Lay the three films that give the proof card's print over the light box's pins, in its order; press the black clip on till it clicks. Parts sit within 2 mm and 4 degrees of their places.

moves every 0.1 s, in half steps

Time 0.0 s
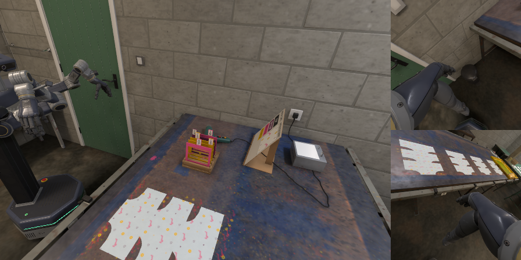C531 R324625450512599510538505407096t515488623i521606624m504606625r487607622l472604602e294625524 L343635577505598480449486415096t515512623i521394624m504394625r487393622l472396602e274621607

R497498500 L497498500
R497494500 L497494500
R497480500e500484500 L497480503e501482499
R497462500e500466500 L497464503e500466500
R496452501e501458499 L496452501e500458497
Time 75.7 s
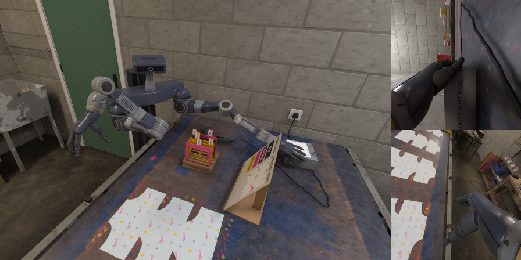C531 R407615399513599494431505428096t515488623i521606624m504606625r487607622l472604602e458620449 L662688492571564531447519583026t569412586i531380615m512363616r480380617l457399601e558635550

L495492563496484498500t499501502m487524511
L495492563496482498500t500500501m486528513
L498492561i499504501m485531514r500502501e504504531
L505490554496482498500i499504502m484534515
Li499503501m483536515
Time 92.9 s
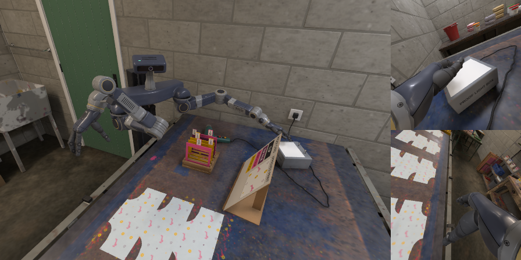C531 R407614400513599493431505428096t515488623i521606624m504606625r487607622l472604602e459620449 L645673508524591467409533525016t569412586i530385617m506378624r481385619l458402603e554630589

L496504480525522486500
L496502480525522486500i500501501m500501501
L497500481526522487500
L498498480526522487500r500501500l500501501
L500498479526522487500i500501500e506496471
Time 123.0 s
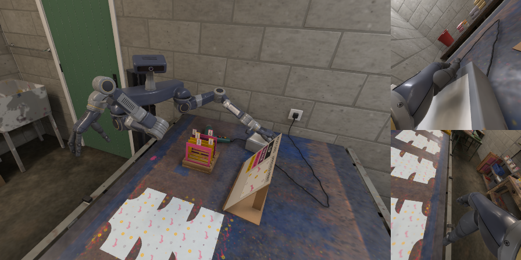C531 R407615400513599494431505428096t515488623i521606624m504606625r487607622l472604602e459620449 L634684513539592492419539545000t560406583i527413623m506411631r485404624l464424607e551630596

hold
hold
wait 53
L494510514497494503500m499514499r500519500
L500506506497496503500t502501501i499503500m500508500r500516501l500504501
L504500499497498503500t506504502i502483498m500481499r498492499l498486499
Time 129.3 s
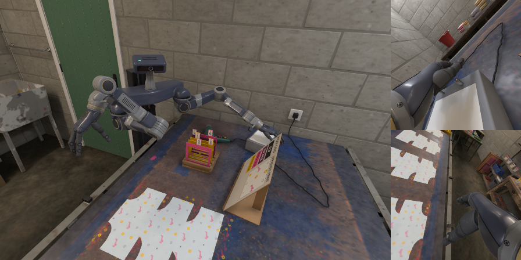C531 R407614400513599494431505427096t515488623i521606624m504606625r487607622l472604602e459620450 L637677512539592492419539544014t568412586i530386618m506380626r481385619l458402603e552626592

L496438501i503481491m500475488r498479489l496485492e493468501
L491426505i501493496m500492496r499493496l498494497e494486508
L488416508i503483489m500481488r498482489l496486491e495500512
L487418509i501493496m500495496r499495497l498496497e495504512
L490432509i502487490m500486489r498488490l497490491e498506507
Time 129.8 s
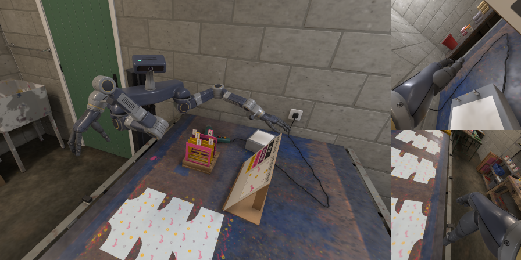C531 R407614400513599493431505428096t515488623i521606624m504606625r487607622l472604602e459620449 L635658513539592492419539544033t569412586i532369608m506359615r479367609l454388595e550622595

L491452505i502485485m500484483r498485484l497488487e501510501
L496476501e503508497
L499492501
hold
hold
hold
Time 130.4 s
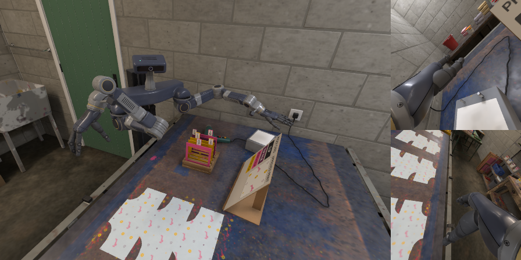C531 R407614400513599493431505428096t515488623i521606624m504606625r487607622l472604602e459620449 L634652514539592492419539544047t569412586i534354593m506345601r477352593l451376582e550623596

R497496500e500498500 L497492500e503496497
R497486500e500488500 L497484500e503488497
R496476501e500478500 L496476501e503478497
R496468501e500470500 L496468501e501470499
R496462501e500464500 L497458500e502462496
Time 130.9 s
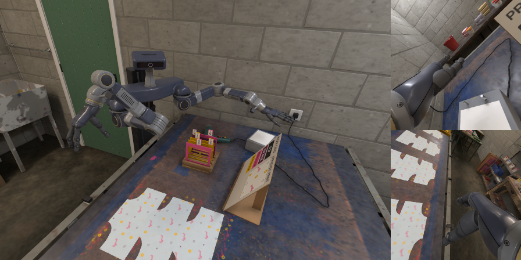C531 R407609400513599493431504428096t515488623i521606624m504606625r487607622l472604602e459615449 L634647514539592492419539544047t569412586i534354593m506345601r477352593l451376582e550618596

R496454501e499458499 L497450500e502458496
R497450500e497454500 L497446500e502456496
R497454500e500458500 L497452500e502460496
R496458501e500460500 L497456500e502460496
R497462500e500464500 L497460500e500462497
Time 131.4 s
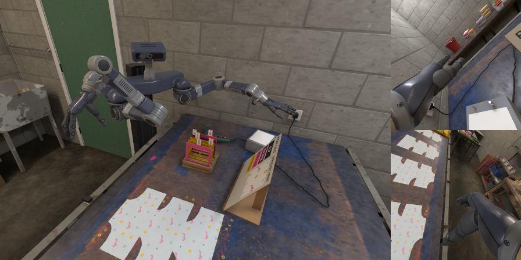C531 R407595400513599493431504428096t515488623i521606624m504606625r487607622l472604602e458603449 L634633513539592492419539544047t569412586i534354593m506345601r477352593l451376582e550606595

R497468500e503470500 L496466501e501468499
R499462501e501464499 L496460501e503464497
R497456503e500458500 L497454500e502458496
R496460501e500462500 L497456500e502460496
R496464501e500464500 L496462501e502462496
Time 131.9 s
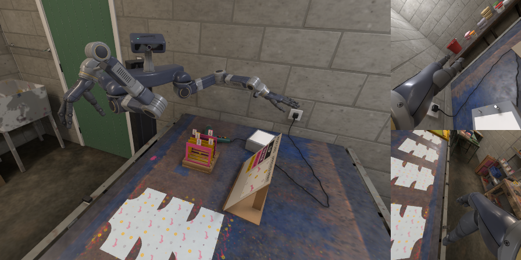C531 R407584400513599493431505428096t515488623i521606624m504606625r487607622l472604602e458592449 L634622513539592492419539544047t569412586i534354593m506345601r477352593l451376582e550596595

R497464500e500466500 L497462500e502464496
R497468500e503468500 L497466500e503468497
R497462500e500462500 L497458500e503462497
R496460501e500460500 L496456501e500460497
R496462501e500464500 L496460501e502464496
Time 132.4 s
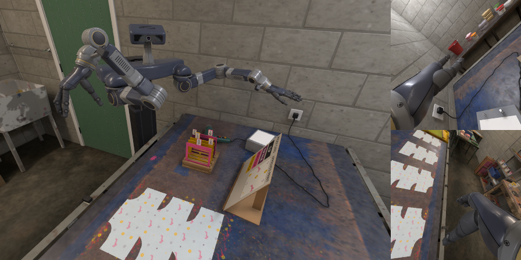C531 R407574400513599493431505428096t515488623i521606624m504606625r487607622l472604602e458581449 L634612513539592492419539544047t569412586i534354593m506345601r477352593l451376582e550585595

R496466501e501468499 L496464501e503466497
R497462500e501462499 L497460500e502462496
R497458500e500458500 L497456500e502458496
R496458501e500460500 L499456501e502458496
R496460501e500462500 L497458503e502462496
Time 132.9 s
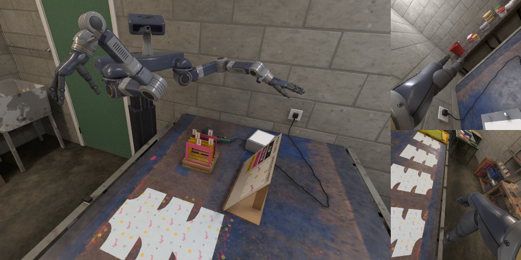C531 R407563400513599493431505428096t515488623i521606624m504606625r487607622l472604602e458570449 L634601513539592492419539544047t569412586i534354593m506345601r477352593l451376582e550574595

R496464501e500466500 L496462501e503466497
R496464501e500464500 L496460501e502464496
R496464501e500466500 L497462500e502464496
R497470500e503470500 L497468500e503468497
R497480500e506478500 L496478501e503472497
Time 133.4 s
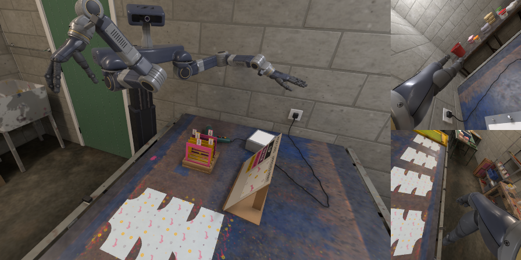C531 R407554400513599493431505428096t515488623i521606624m504606625r487607622l472604602e458561449 L634591513539592492419539544047t569412586i534354593m506345601r477352593l451376582e550564595

R496490501e504488502 L496488501
R496496501
hold
hold
hold
hold
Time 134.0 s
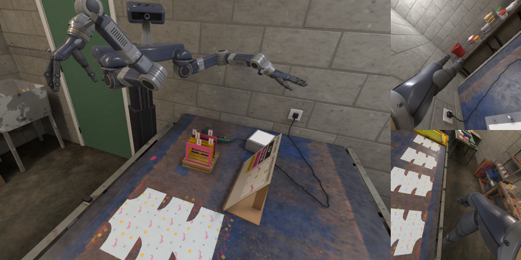C531 R407553400513599493431505428096t515488623i521606624m504606625r487607622l472604602e459559449 L634591513539592492419539544047t569412586i534354593m506345601r477352593l451376582e550562596

Le506516495
L497496500e509536495
Le510536491
hold
hold
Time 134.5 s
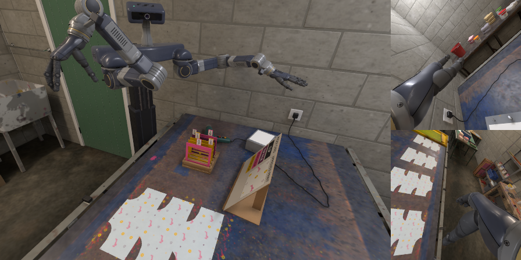C531 R407553400513599493431505428096t515488623i521606624m504606625r487607622l472604602e459559449 L635591513539592492419539544047t569412586i534354593m506345601r477352593l451376582e551568595

hold
hold
B500494505
B500481514
B500466524
B500455532
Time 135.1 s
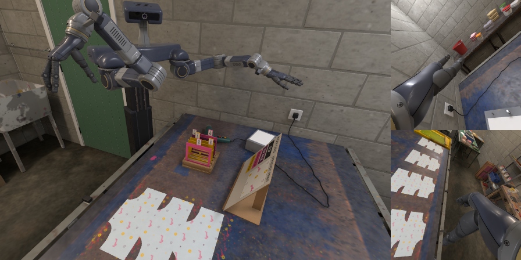C531 R408552393513599494435504424096t515488623i521606624m504606625r487607622l472604602e456559445 L629591519539592494417538540047t569412586i534354593m506345601r477352593l451376582e543567595

B501447538
B501443540
B501445539
B501453534
B501464527
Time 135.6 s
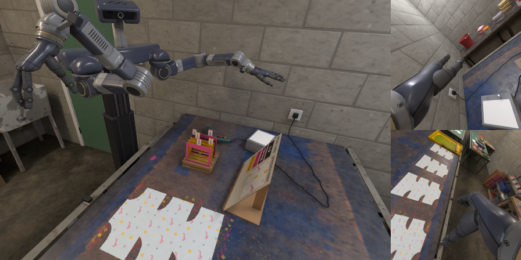C531 R407553370515599497447505416096t515488623i521606624m504606625r487607622l472604602e449559431 L608590525541591500412539528047t569412586i534354593m506345601r477352593l451376582e513568591

B500477517
hold
hold
hold
hold
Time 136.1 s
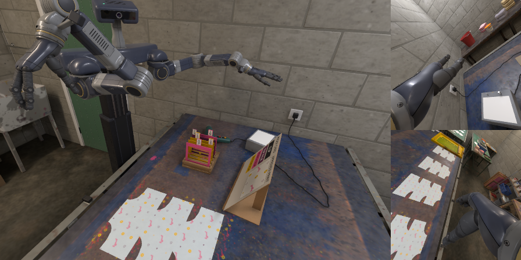C531 R409553369514599496448504414096t515488623i521606624m504606625r487607622l472604602e448559428 L606591528540592500411539526047t569412586i534354593m506345601r477352593l451376582e507568590

hold
hold
hold
Lt505512508i498505507m500501500r500502503
Lt502541526i494517518m500513511r503529523l502509510
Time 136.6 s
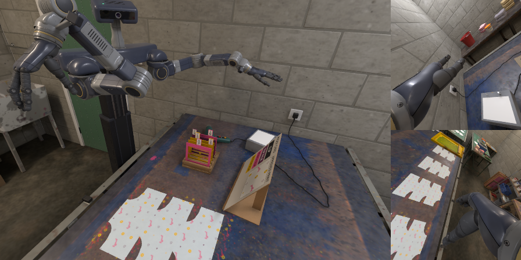C531 R408553368515599497448505414096t515488623i521606624m504606625r487607622l472604602e448559427 L606590527540592501412539526051t571417590i533356597m506347603r477353595l451376582e507568590

L498500504t478573538i492527525m500528520r509579522l511541523
Lt446586529i492534523m501541520r512602485l524575506
Lt450562515i495525515m501531513r510578453l525573471
Lt463536499i497514507m500521505l511546459
Lm500509501l505514470
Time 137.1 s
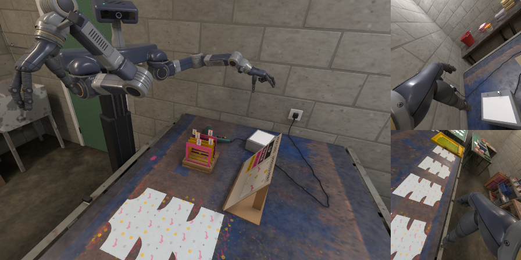C531 R408553368515599496448505414096t515488623i521606624m504606625r487607622l472604602e448559427 L606591528540592500412539526096t522507625i524392623m507389625r490460575l475461572e507568590

Lt493506498r500501493l504501492
Lr500499495l502499495
hold
Lt499490501i500505501m500505500
Lt500488501i500512501m500512500
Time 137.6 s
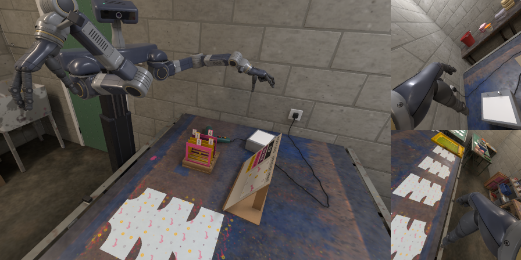C531 R408553368514599496448505414096t515488623i521606624m504606625r487607622l472604602e448559427 L606591528540592500412539526096t515509624i524397625m506396625r490460566l479461560e507568590

Lt500486501i500514501m500513500
Lt500490501i500512500m500512500
Li500511500m500512500
Li500512500m500512500
Lt500498498i500512500m500512500
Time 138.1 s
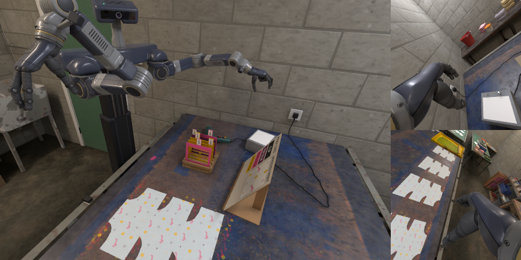C531 R408553368515599496448505414096t515488623i521606624m504606625r487607622l472604602e448559427 L606591528540592500412539526064t515496625i524418626m506416625r490460566l479461560e507568590

Lt500493499i500512500m500512500
Lt500491500i500512500m500512500
Lt500489500i500512500m500512500
Lt500489500i500506500m500511500
Lt500489500i500506500m500505500
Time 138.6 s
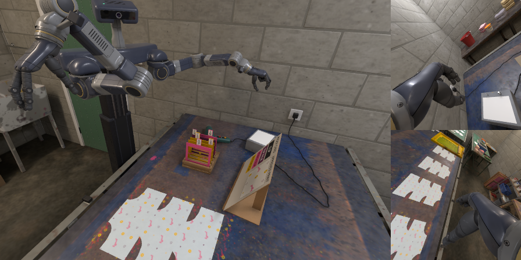C531 R408553368515599496448505414096t515488623i521606624m504606625r487607622l472604602e448559427 L606591528540592500412539526033t515482625i524433626m506434625r490460566l479461560e507568590

Lt500489500m500504500
Lt500498500i500502500m500501500
Lt501489497i499507498m500507498r500500499l500500498
Lt500496500i500501500m500501500r499500500l500501500
Lt501488497i499505498m500504498r500500499l500500499
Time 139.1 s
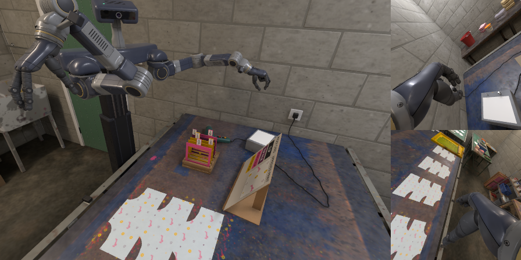C531 R408553368515599496448505414096t515488623i521606624m504606625r487607622l472604602e448559427 L606591528540592500412539526016t516471623i523439625m506439624r490460565l478461559e507568590

Lt502479493i499509497m499508496r500500497l500500498
Lt500498500i501500500m499500500r501500500l501500500
Lt499507503i501494502m500495502r500500501
Ll500500502
Ll500500501
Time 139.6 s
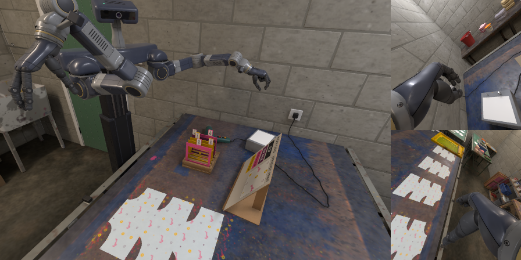C531 R408553368515599496448505414096t515488623i521606624m504606625r487607622l472604602e448559427 L606591528540592500412539526017t515469624i524437625m506437625r490460566l479461559e507568590

hold
hold
L497496497501500499500
L499494490503504495500
L503492479503508489500
L503488468505510485500
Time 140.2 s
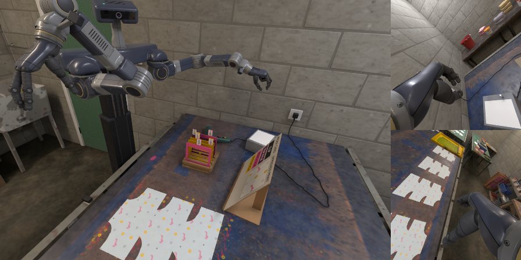C531 R408553368515599496448505414096t515488623i521606624m504606625r487607622l472604602e448559427 L607589524545589501415543531019t515471625i524436626m506436625r490460566l479461560e507568589

L503484455508514479500e511498485
L501482441510520475500e514494480
L496478426512524471500e514502480
L488476411513530467500e517502474
L476478395515538465500e517498471
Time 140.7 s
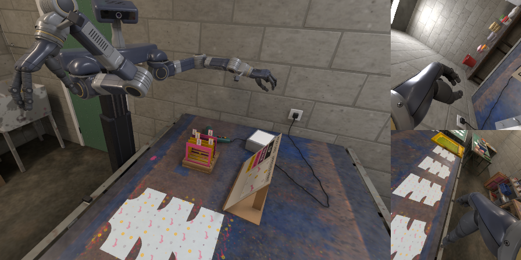C531 R408553368514599496448505414096t515488623i521606624m504606625r487607622l472604602e448559427 L608584504567574497439558554019t515471625i524436626m506436625r490460566l479461560e511568584

L462480382516544464500e517502471
L443484369516550461500e519502467
L419496358518556460500e519504464
L395508352521564460500e519504461
L370522353525570462500e519504459
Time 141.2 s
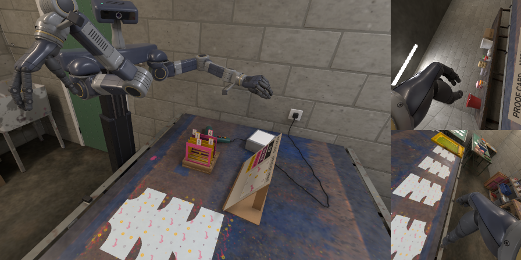C531 R408553368514599496448505414096t515488623i521606624m504606625r487607622l472604602e448559427 L591582468581551472492558581019t515471625i524436626m506436625r490460566l479461560e515568576

L349538364528576465500e518504457
L337552385530578465500e515500460
L335560411533578462500e514498458
L345566440538578461500e512496460
L367566471539574460500e509494465
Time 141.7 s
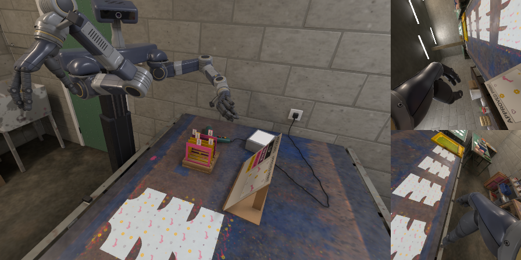C531 R408553368515599497448505415096t515488623i521606624m504606625r487607622l472604602e448559427 L544598436557542429573516567019t515471625i524436626m506436625r490460566l479461560e519567565

L393570496544568456500e508494466
L420576518548562455500e506492468
L447578537552556456500e506494465
L473578551556550455500e505492466
L498572564558544454500e503488468
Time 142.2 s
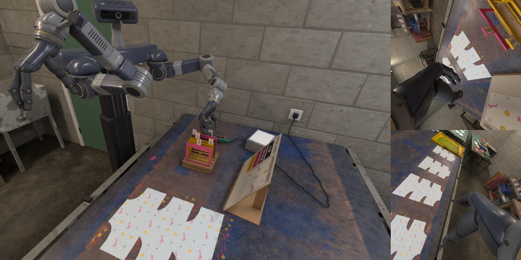C531 R408553368515599497448505414096t515488623i521606624m504606625r487607622l472604602e448559427 L527621444537559428590458512019t515471625i524436626m506436625r490460566l479461560e521565557

L517560570561538454500e503490468
L531546574561532454500e502488466
L537530574561532451500e501486462
L531516568561540448500e500484455
L515502553561550451500e498480443
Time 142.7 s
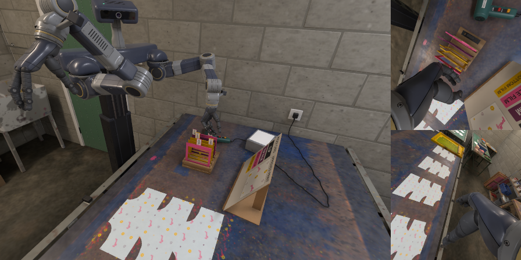C531 R408553368515599496448505414096t515488623i521606624m504606625r487607622l472604602e448559427 L535632465546575453556434449019t515471625i524436626m506436625r490460566l479461560e521561548

L498490537562562456500e493474432
L485480522562568461500e487468426
L477474513559566467500e484472428
L477470507554560471500e483476435
L481468506550552475500e482478444
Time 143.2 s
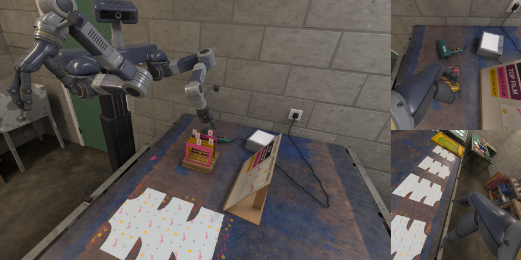C531 R408553368515599497448505414096t515488623i521606624m504606625r487607622l472604602e448559427 L531626470548582468490469406019t515471625i524436626m506436625r490460566l479461560e518553531

L484470503542540478500e483482454
L486472502532530482500e485488462
L489478502525524486500e487488474
L493484501516516491500e491492481
L496490501509508495500e495500488
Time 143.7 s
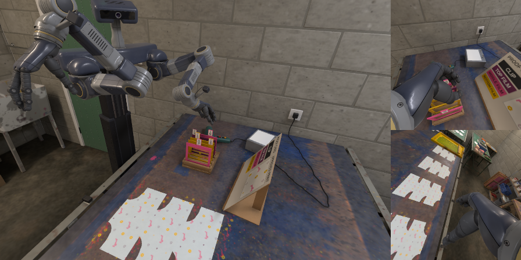C531 R408553368515599497448505414096t515488623i521606624m504606625r487607622l472604602e448559427 L528620471552582477465496406019t515471625i524436626m506436625r490460566l479461560e515549522

hold
hold
hold
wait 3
L498500504
hold
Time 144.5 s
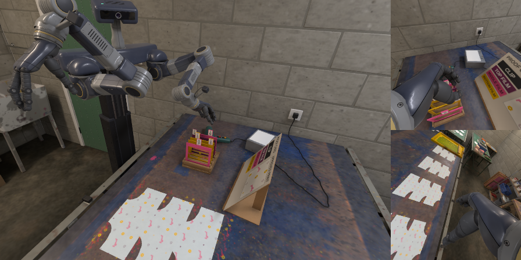C531 R408553368515599497448505414096t515488623i521606624m504606625r487607622l472604602e448559427 L528620471553582477464497407019t515471625i524436626m506436625r490460566l479461560e514549522

L500500503
hold
hold
L500522503
L500548503
L500560500
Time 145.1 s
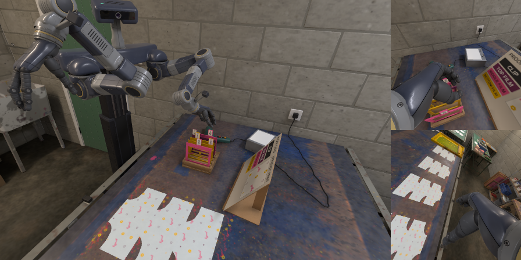C531 R408553368515599497448505414096t515488623i521606624m504606625r487607622l472604602e448559427 L529625471553582477465497407019t515471625i524436626m506436625r490460566l479461560e515552521

L500564500
L501566501
L500562503
L499554501
L499546501
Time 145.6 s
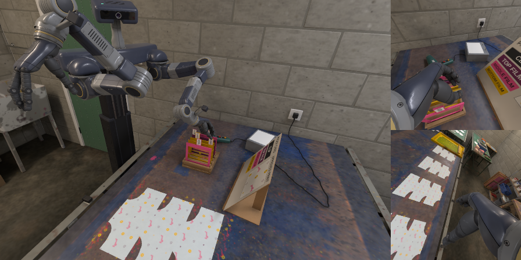C531 R408553368515599497448505414096t515488623i521606624m504606625r487607622l472604602e448559427 L529644471553582477465497407019t515471625i524436626m506436625r490460566l479461560e516563516

L497538500
L499532501
L499518501
hold
hold
Lt500494500i500505500m500504501
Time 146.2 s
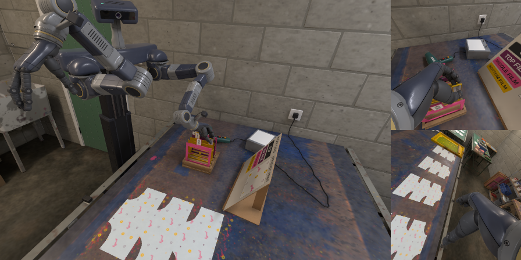C531 R408553368515599497448505414096t515488623i521606624m504606625r487607622l472604602e448559427 L529650470553582477464497407019t515471625i524436626m506436625r490460566l479461560e516568514

Lt500493500
Li500506500m500505500
Lt500494500i500506500m500506500
Lt500494500i500506500m500506500
Lt500494500i500506500m500506500
